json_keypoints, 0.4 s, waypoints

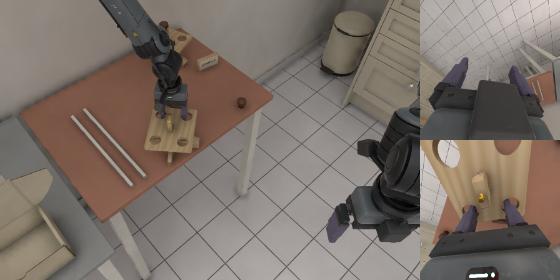R -38 -411 85, 0 0 -100, -9 -100 0, 59. L 462 -33 363, 0 0 -100, 0 -100 0, 94. Base. Camera 687 -293 935, -59 0 -81, 0 100 0
{"right": {"points": [-37.9, -410.3, 205.2, -34.4, -371.4, 85.1, -41.2, -450.1, 85.3]}, "left": {"points": [462.5, -32.5, 482.8, 462.5, -89.5, 362.8, 462.5, 24.5, 362.8]}, "base": [0.0, 0.0, 0.000]}

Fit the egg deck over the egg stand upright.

{"right": {"points": [-37.4, -410.3, 204.2, -33.7, -363.9, 84.0, -41.8, -457.6, 84.4]}, "left": {"points": [462.5, -32.4, 482.9, 462.5, -89.4, 362.9, 462.5, 24.6, 362.9]}}
